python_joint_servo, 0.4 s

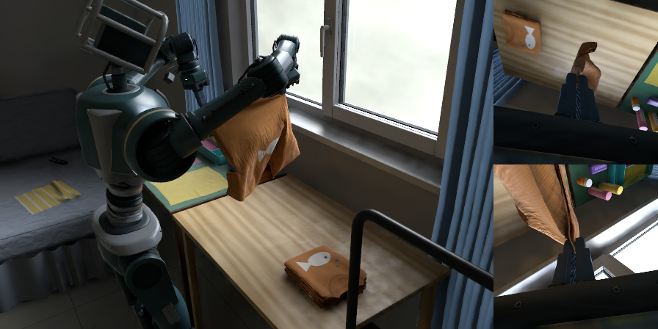R joints 116 11 -107 62 -51 60 -135, 587 35 1252, 24 51 -83, -6 86 51, 3. L joints 110 32 -70 128 110 -92 101, 288 36 1245, 18 -19 -96, 2 98 -19, 3. Torso joints 496. Base. Camera -270 -1196 1674, 45 79 -42, 86 -51 -5
right.servo_j([2.030, 0.185, -1.875, 1.083, -0.887, 1.049, -2.350])
right.gripper.move(0.003)
left.servo_j([1.918, 0.563, -1.221, 2.239, 1.928, -1.612, 1.763])
left.gripper.move(0.003)
torso.move(0.496)
base.move(0.000, 0.000, 0.000)

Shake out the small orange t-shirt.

right.servo_j([2.073, 0.134, -1.837, 0.958, -0.858, 1.168, -2.379])
right.gripper.move(0.000)
left.servo_j([1.981, 0.544, -1.152, 2.126, 2.025, -1.681, 1.722])
left.gripper.move(0.000)
base.move(0.000, 0.001, 0.001)
